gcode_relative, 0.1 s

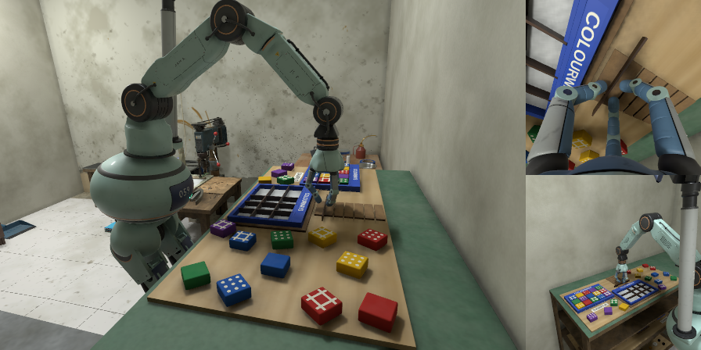R 548 -37 42, -1 0 -100, 100 -1 -1, 22, tips 0 -19 146, 17 9 147, -16 10 147. Base. Camera 597 -852 366, -27 92 -29, 96 26 -5

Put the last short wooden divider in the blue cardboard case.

G91 G1 X0.3 Y0.1 Z-4.1 A0.0 B0.0 C0.0 S22.2
